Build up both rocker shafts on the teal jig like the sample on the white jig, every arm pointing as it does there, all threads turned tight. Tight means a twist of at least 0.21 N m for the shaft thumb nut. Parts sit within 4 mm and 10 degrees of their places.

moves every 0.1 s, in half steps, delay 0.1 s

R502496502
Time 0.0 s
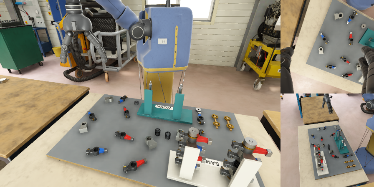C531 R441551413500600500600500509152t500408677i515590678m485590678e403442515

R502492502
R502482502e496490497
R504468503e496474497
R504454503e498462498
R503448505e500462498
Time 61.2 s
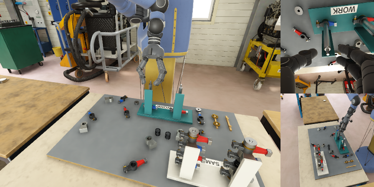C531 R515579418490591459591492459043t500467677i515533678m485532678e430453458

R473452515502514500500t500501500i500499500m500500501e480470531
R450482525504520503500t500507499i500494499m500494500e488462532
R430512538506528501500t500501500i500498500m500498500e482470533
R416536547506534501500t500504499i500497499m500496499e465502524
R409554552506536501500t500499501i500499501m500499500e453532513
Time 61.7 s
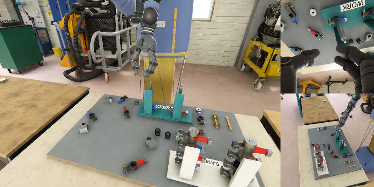C531 R501574424483592465582494443035t500471676i515529678m485529678e426442467

R411562548506534501500e449546509
R414566547506534501500i500500501e448552508
R413572549506534501500m500501500e445556512
R416572545506532499500e444558518
R420574546506532499500
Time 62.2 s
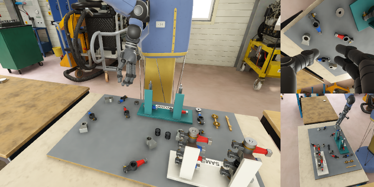C531 R476593437474594477559497419036t500470677i515529678m485528678e412453471

R425574543504530499500
R432570538504526501500e439576523
R450556529502520500500
R472540517500512500500
R490518508
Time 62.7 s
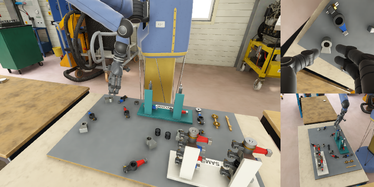C531 R457612447471595488538500407036t500470677i515529678m485529678e396472476

hold
R502496502500500500500
hold
R502500500
R502520500500502500500
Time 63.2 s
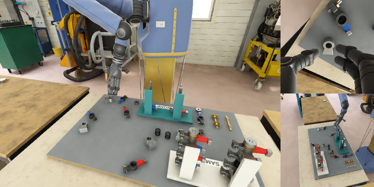C531 R457613447471595488537500407036t500470677i515529678m485529678e395473477

R500540498502504500500
R500544500500504500500
R502536502
R503520505
R504502503500500500500e502502498
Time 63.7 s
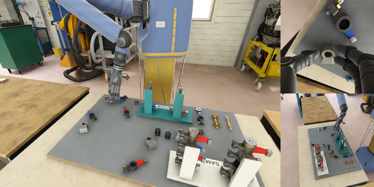C531 R456623447470595489535500406036t500470677i515529678m485529678e397479473

hold
hold
Rt500505500i500495500m500496500
Rt500513500i500487500m500488500
hold
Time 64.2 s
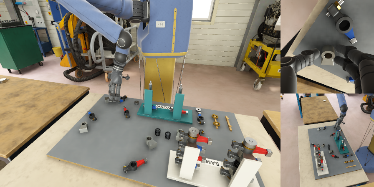C531 R457623447470595489535500406032t500472677i515527678m485527678e397479472

Rt500502499i500498499m500499500
Rt500505497i500499498m500496498
Rt500510495i500495497m500492496
Rt500510496i500495498m500492497
Rt500510496i500494498m500491497
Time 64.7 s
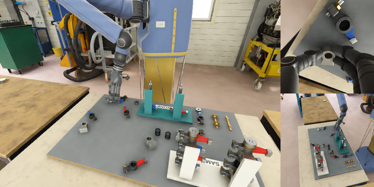C531 R457623447470595489535500406022t500477676i515521678m485524678e397479472

Rt500510497
hold
Rm500490497
R502494502
R502474500
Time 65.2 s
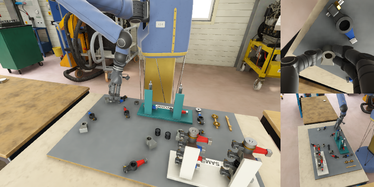C531 R457623447470595489535500406022t500478676i515521677m485524678e397479472

R504450501
R515424497500494500500
R526404491500488500500e504444521
R546396480500480502500t500512496i500493498m500489496e521432508
R566396472500472502500t500513495i500492498m500487496e533432498
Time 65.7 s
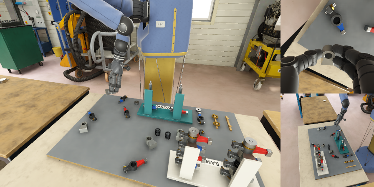C531 R461605445472595487541500409022t500478676i515521677m485524678e397469477

R580408466502464502500t500514495i500491498e541438489
R587418461502460500500e543446486
R594430457500458500500e546456482
R600436454500454500500e549462479
R604446455500452500500e545470478
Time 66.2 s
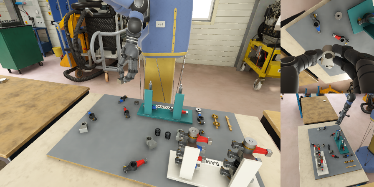C531 R487581433478595477575501433021t500478676i515520678m485524678e413449472

R607452453498450498500e545476478
R604464455498452500500e544486474
R594476457498456500500e537496474
R571490469500466498500e524506480
R546498480500478498500e511510486
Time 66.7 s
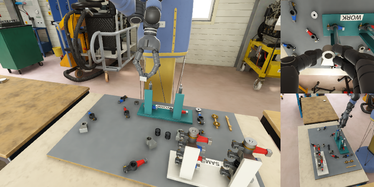C531 R511573421489595470594501467021t500478676i515520678m485524678e426444466

R522502492498488498500
hold
hold
hold
R504510503501502496500
